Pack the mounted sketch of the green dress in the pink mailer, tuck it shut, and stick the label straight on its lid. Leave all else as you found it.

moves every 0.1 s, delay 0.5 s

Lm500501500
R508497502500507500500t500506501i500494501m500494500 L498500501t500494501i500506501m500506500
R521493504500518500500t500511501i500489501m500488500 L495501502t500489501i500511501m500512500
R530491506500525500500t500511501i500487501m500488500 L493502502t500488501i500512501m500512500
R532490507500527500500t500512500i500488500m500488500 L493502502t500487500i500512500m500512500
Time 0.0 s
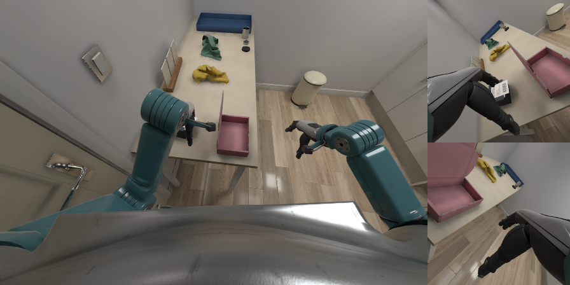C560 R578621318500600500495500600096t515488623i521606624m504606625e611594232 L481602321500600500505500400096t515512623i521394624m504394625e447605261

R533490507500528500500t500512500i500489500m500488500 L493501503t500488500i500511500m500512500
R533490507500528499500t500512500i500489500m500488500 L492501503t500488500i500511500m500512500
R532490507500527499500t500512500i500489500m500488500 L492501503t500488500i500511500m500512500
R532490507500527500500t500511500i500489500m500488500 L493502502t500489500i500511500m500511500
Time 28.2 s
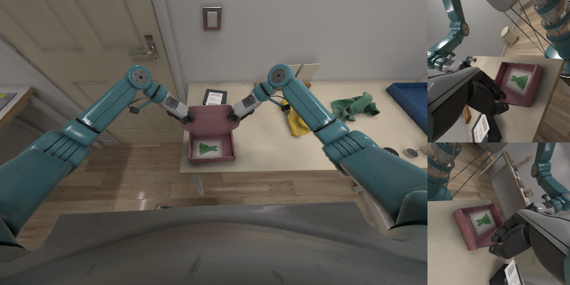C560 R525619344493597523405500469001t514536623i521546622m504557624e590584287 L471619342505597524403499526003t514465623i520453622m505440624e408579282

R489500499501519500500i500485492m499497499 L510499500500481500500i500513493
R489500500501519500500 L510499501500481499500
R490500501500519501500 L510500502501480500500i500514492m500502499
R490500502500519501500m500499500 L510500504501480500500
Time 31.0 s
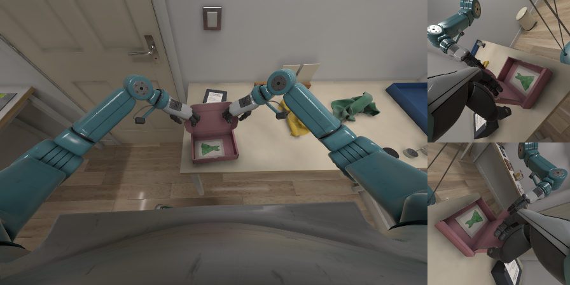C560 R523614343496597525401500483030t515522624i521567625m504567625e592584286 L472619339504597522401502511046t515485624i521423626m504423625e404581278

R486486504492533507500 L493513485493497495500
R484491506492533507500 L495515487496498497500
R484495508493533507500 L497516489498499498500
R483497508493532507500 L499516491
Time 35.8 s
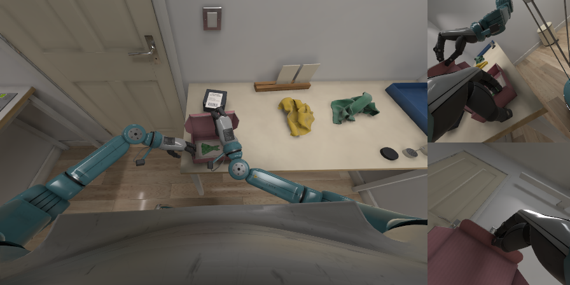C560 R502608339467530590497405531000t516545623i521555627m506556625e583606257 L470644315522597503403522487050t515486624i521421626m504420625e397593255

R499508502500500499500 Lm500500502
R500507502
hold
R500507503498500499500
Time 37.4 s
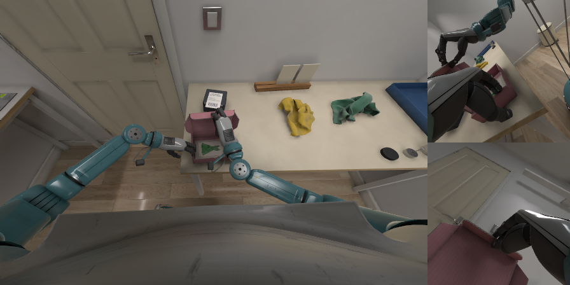C560 R502608339468548582494413549006t514538624i521559627m504560625e583607253 L470644315522597503403522487050t515486624i521421626m504421625e397593255

R511489502486485492500m500501500 L498461511496493502500
R513492507487481491500 L498457513495492502500
R513492508487480491500m500499500 L498457513495492501500
R513493508487480491500 L498457513495492501500
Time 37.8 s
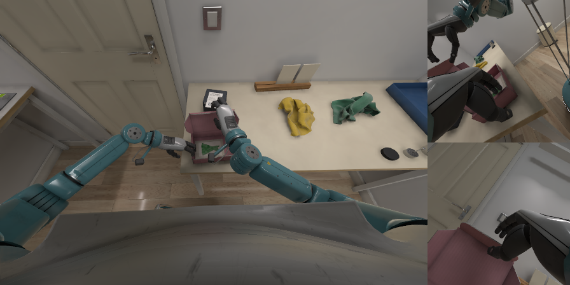C560 R504600336469571563489431572047t515517624i521579625m504580625e585605258 L470638315521598502403521487051t515486624i521421626m504420627e396591255

R513495509487480492500 L498458513496492501500
R513498511486480492500 L499459515495492502500
R513500514486480492500 L501462518494491502500
R513503517487481492500 L504471525494489502500
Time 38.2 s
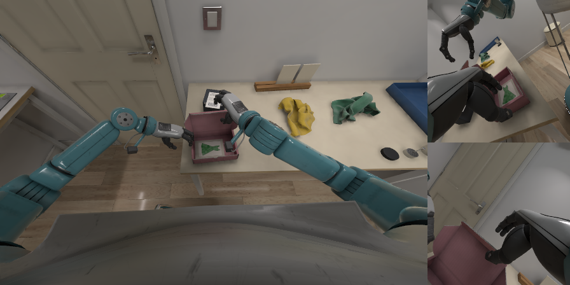C560 R509597338466585540460448576051t515514624i521580625m504580625e599591272 L469620320518598498405517474050t515486624i521421626m504420626e394586261

R513505518487481492500 L506483530494488502500
R513507519487481492500 L509494533493488502500
R512508519488481492500 L510501533493489502500
R511510519488481492500 L510504533494489502500
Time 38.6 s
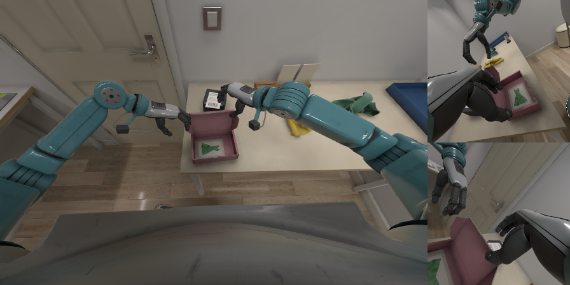C560 R515597343470594514434469568051t515514624i521580625m504580625e608571284 L468603327516598493409512461050t515486624i521421626m504420626e394580269

R510509518489482493500 L509504530495489502500
R506505511493488495500 L505503519497493501500
hold
L500500500
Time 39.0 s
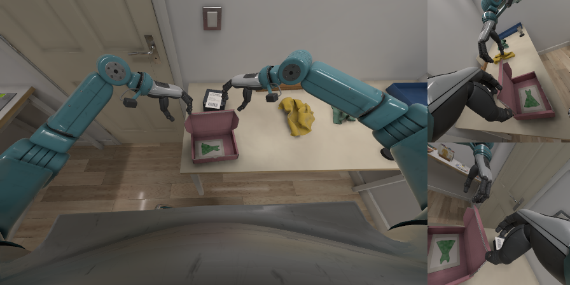C560 R520599349480598493417487554051t515514624i521580625m504580625e603562293 L471601339515598486416506447050t515486624i521421626m504420626e402577280

hold
R501503501 L500502500
R501513501500501500500 L500512501
R501524501500502500500 L501522501501501501500
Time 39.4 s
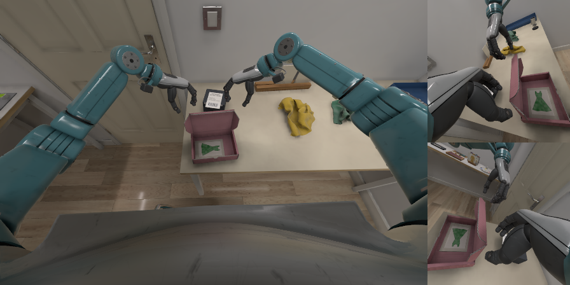C560 R523602353489597479408498539051t515514624i521580625m504580625e594560299 L474602347516597482422501438050t515486624i521421626m504420626e408575285

R501530500499502500500 L502528500501500501500
R500529500499502500500 L501529500500499500500
R498524499500502500500 L502524499499498499500
R497517498500503500500 L503517499499497499500
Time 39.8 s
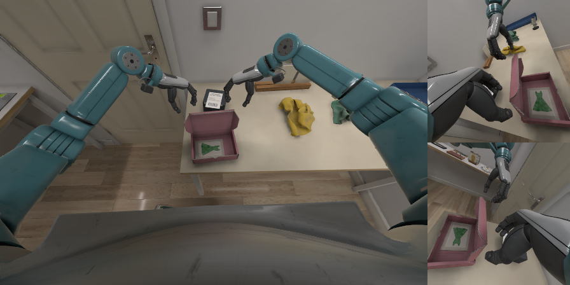C560 R523604353489597480408498540051t515514624i521580625m504580625e594561299 L474604347516597482422501438050t515486624i521421626m504420626e408576285

R496509496499504500500 L505509498499496499500
R495505496498505501500 L506505497499495499500
R494502495498506502500e504499498 L507502497499494498500
R493500495499506501500 L507501497499495498500
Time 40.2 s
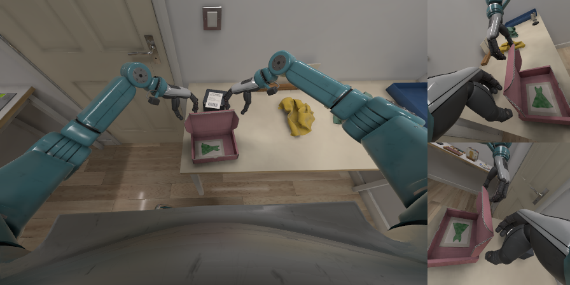C560 R523616353489597479410499543051t515514624i521580625m504580625e593566297 L475616347516597482422501437050t515486624i521421626m504420626e410580282

R492499495500502501500 L509500497500498499500
R491501495501498501500 L510500497501501500500t501499500
R490501495502495501500 L511500496503505500500
R490500493503494501500t502502500 L512500495504507500500
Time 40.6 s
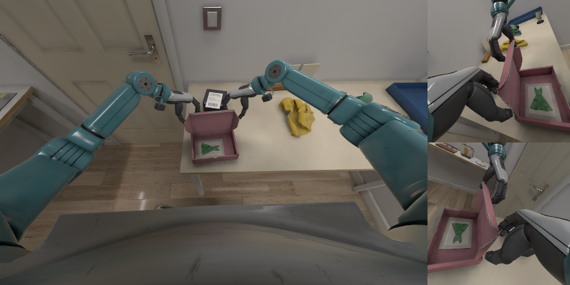C560 R521618352486596478413498549051t515514624i521580625m504580625e593568296 L477618346519597482427502432051t515486624i521421626m504420626e411582281

R494501488505494503500t502503500 L509501490505507498500t502497500
R499503484506494506500t503504500 L505503485507506495500t502496500
R502505481506495508500t503505500 L502505481508504494500t502495500
R502506481506497509500 L501506481507503493500t502494500
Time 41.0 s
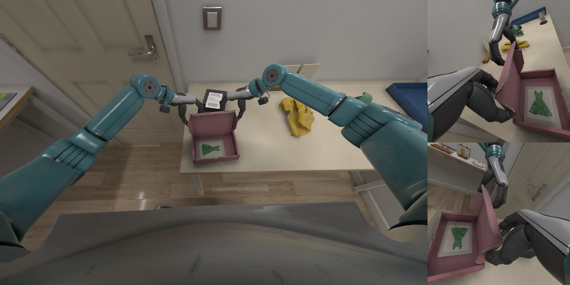C560 R518618350485597479412497548053t514512624i521580625m504580625e593568296 L481618345519597483426503433052t514488624i521421626m504420626e412583281

R503507482506497508500t503506500 L501507482507503493500t501495500i500502500m500502500
R503508483505496508500 L501509482507504493500t501492499i500506499m500503499
R503510483505495508500t501504500i500498500m500499500 L502511482506505494500t501492499i500507499
R502511484505495508500t500508500i500495500m500498500 L502512483506505494500m500502499
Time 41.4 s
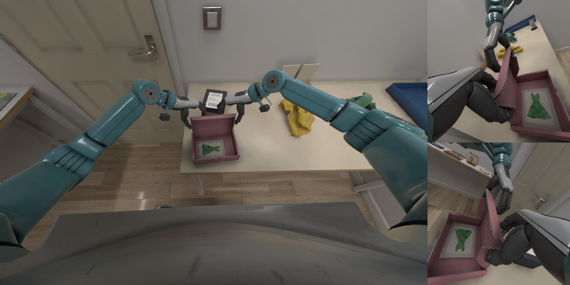C560 R516619344480597485409487539053t514511624i521580625m504580625e598571292 L483619340523597491421513440053t514488624i521421626m504420626e409587276

R502513485505495507500t500511499i500494500m500497500 L501513484506506494500t500495500i501504500m500501500
R502513486504494506500t500509499 L501514485506506495500t499497500i501503500
R502515487504493506500t499507499m500498500 L501515486506507495500t499498500i501502500m500499501
R502515488504493505500t499503500i500497500 L501516487505507496500t500498500
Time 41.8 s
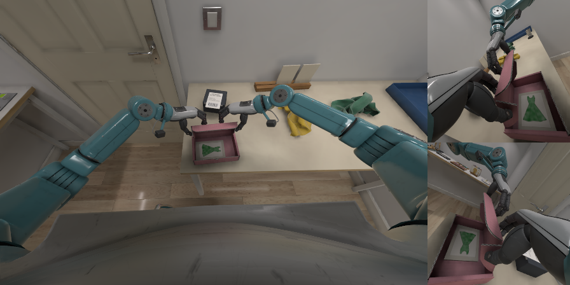C560 R517622337469595491409473533052t516513624i521580625m504580625e604576284 L484622333532595499420526446049t515486624i520422625m504423625e405591267

R501516489505493504500t498502500i500498500 L501517489505508497500t500498500i501501500
R501517490505492504500t498501500i500499500m500501500 L501517490505508497500t500498500
R500518491504492504500t499501500 L501518491505508497500
R500517493503492503500i501500500 L501517493504508498500t500498500i500501500
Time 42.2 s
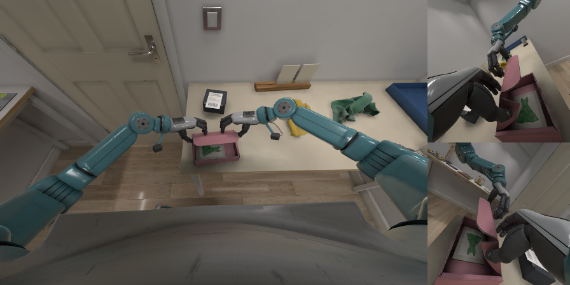C560 R518627331461592495410463523045t517516624i521577625m504577625e605581278 L485627327539592505418537456049t515487624i520422625m504423625e403594259

R500510496502495501500 L501511496
R500504499501498500500t500502500i500501500 L501504499501502500500
hold
hold
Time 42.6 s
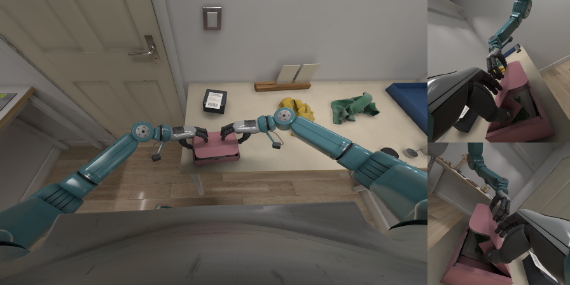C560 R519634327455589496411456511048t516514625i520577625m504577625e603586274 L485634322544590507416544469051t515488624i521422625m504422625e404596256

R499500500
Rm500501500
R499499500500499499500 L501500500499500501500t500498500i501500500m500499500
R499497501499498492500 L501498500497502507500t500502500i500496500m500495500
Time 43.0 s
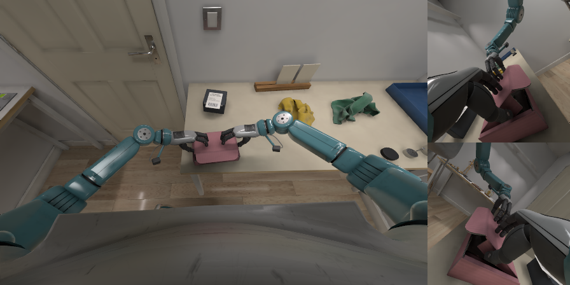C560 R519637326454589496411455506050t516513625i521578625m504577625e602588274 L486637322545589507415545474051t515488624i521422625m504422625e405597255

R498495501499498485500e504482519 L500495502496503513500t500509500i500487500m500487500
R498494501499499481500 L495488506497503512500t501513500i500483500m500483500
R498494500499501479500t500506499i500497500m500499500 L492483511499503509500t501512500i500486500m500486500
R497494500498503479500t500509499i500494500m500498500 L498484518501503508500e503486524
R497494499496506480500t500509499i500493500 L507490526502503509500
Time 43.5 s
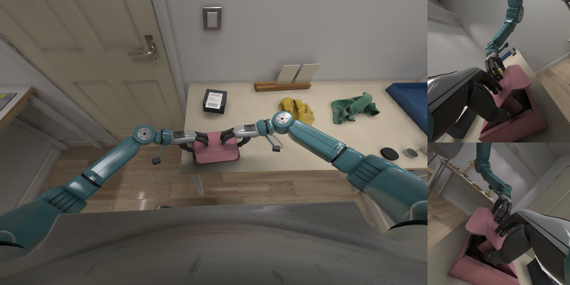C560 R519637325459591495409459505051t516512625i521578625m504578625e602587275 L486637321542591505413541474053t515490624i521421625m504421626e404596257

R498495499495510481500t500506500i500495500 L516496531502502510500
R498496498494513483500m500498500 L522501533503501510500
R497496497493516485500t500498500i500502500m500502500 L524502533503501510500
R497497496492519488500t500494500i501505500m500504500 L523503532503502510500
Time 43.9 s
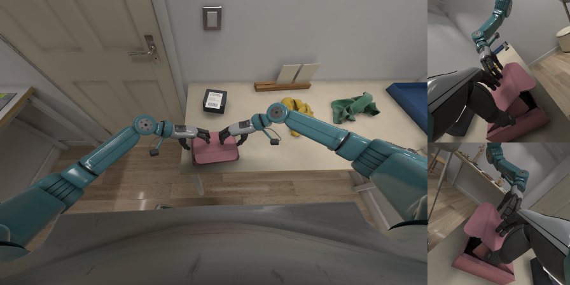C560 R519634325486599494401487506048t515515624i521579626m504577625e602578284 L484631326527596502406527477084t515503624i521404626m504404626e404591266

R498498495493523492500 L523504531503501510500
R498499495494526495500i501505500 L522507529503501509500
R498499494496526498500 L520514523503501507500
R498500493499526501500 L516520515502500505500
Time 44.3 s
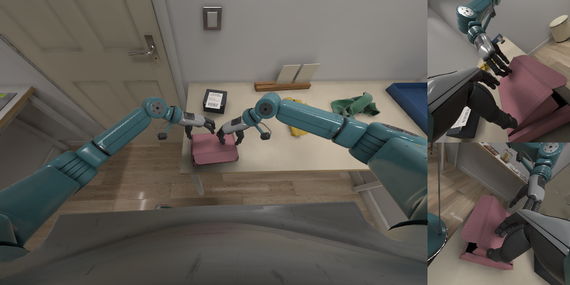C560 R519632324510598485404513524040t515520624i521575626m504576625e598573290 L491631339513599504403514480086t515504624i521403626m504403626e416587280

R498501493503525502500 L511524507
R498501493505524502500 L508524503
R498502493507523502500 L506522499
R497503494509521502500i500499500 L505517496
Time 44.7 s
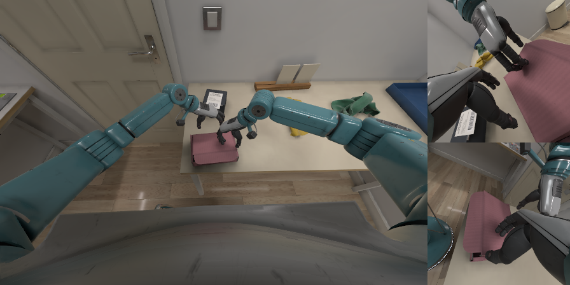C560 R518631322512596474417524550050t515515624i521580625m504579625e597574290 L499633350502600507402503483086t515504624i521403626m504403626e433581290

R497503494510519502500 L503511494
R496502495510517502500i499498500e497514489 L501507494
R496503496511513502500 L500504496
R497503498512508502500i500499500
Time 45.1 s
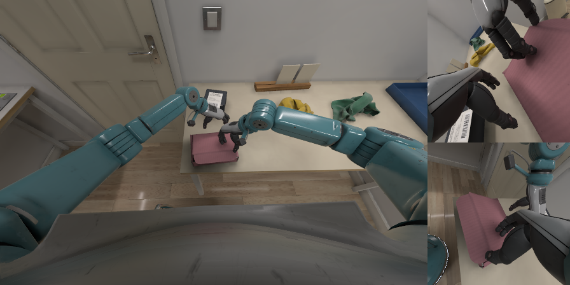C560 R517632319500597477440519577051t515515624i522581625m504580625e600579285 L503643353498600508402500483086t515504624i521403626m504403626e442581290

R499504501513504503500
R500506504513502504500
R500507507511501504500t500502500
R500506509509501503500
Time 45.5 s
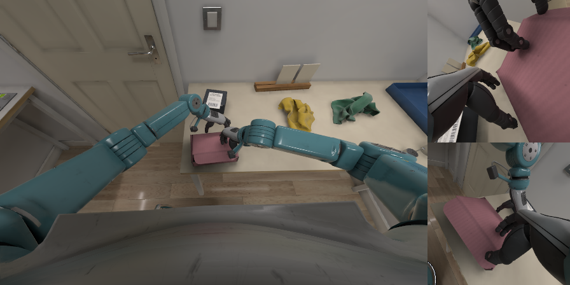C560 R515633318492600494464502593051t515513624i521580625m504580625e599585280 L504648351498600508402500482086t515504624i521403626m504403626e442583289

R500505511 L500500500t500499500
R500505513501500500500t500506500 L500500499500501500500
R499504514497499498500t499508500 Li502500500
R499503514494499497500t499511500
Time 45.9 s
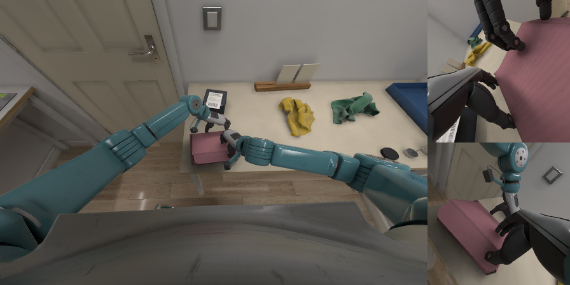C560 R514634319487599510468486594052t515512624i521579626m504580625e600589274 L504648351498600508402500482086t515504624i521403626m504403626e442583289

R499501512494499497500t498513500 Li503500500
R500501510495499498500t498516500 Li504500500
R501504507500499500500t498518499
R501508503505499501500t498521499e502502496 Lt502501500
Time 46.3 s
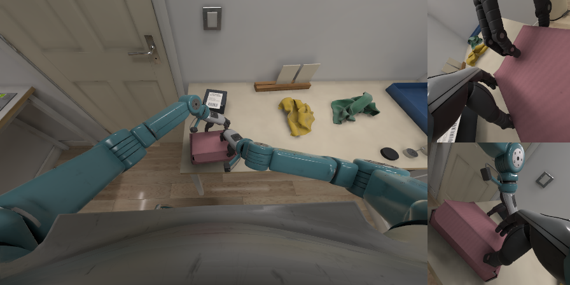C560 R514636323486598513469483593058t516506624i521579626m504580625e599589274 L504648352498600509402500482085t514503624i519403625m504403626e442583289

R502512501507499501500t498523499 Lt503501500i505500500
R502512501507499502500t497525498
R502509498506499501500t497526498 Li506499500
R502506493t497528497 Lt504501500
